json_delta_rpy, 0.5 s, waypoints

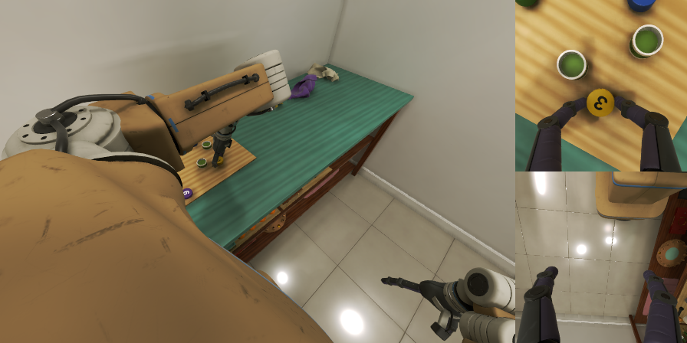R 407 -199 -24, 0 0 -100, 0 100 0, 126, tips 0 -74 146, 0 74 147. L 300 559 25, -15 24 -96, 85 53 0, 38, tips 0 27 146, 0 -28 147. Base. Head 48 51. Camera 70 58 597, 42 47 -78, 74 -67 0

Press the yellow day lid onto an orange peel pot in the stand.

{"right": {"position": {"x": 0.2, "y": -0.3, "z": -0.1}}, "left": {"position": {"x": -20.7, "y": 4.4, "z": 41.3}, "grip": 0.18, "thumb": {"thumb_x": 0.0, "thumb_y": -7.4, "thumb_z": -2.1}, "index": {"index_x": 0.0, "index_y": 10.4, "index_z": -2.7}}, "base": {"forward": 0.0, "left": 0.1, "turn_left": 0.0}, "head": {"pan": -0.1, "tilt": 0.0}}
